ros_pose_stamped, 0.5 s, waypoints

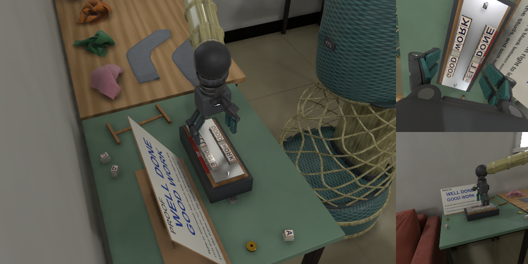R 696 198 113, -2 0 -100, 100 4 -2, 93. Camera 973 863 822, -24 -67 -70, -94 35 -2
pose: {position: {x: 0.6963, y: 0.1979, z: 0.1125}, orientation: {x: -0.694, y: -0.720, z: 0.006, w: 0.006}}
gripper: {position: 0.0935}

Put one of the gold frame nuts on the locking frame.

pose: {position: {x: 0.6640, y: 0.0797, z: 0.1141}, orientation: {x: -0.582, y: -0.813, z: 0.003, w: 0.004}}
gripper: {position: 0.0310}
